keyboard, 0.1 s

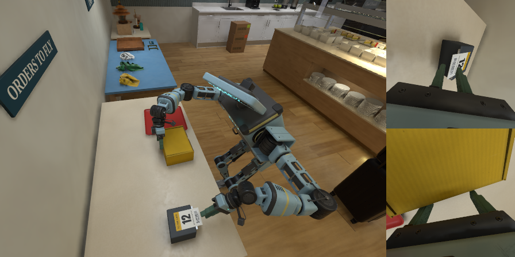R -163 819 743, 1 97 -25, 32 -24 -91, 88. L 95 800 315, -76 62 -19, -60 -79 -14, 26. Base. Camera 893, 3 68 73, 100 -5 0

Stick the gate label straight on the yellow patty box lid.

L> a7 f1 w1 x8
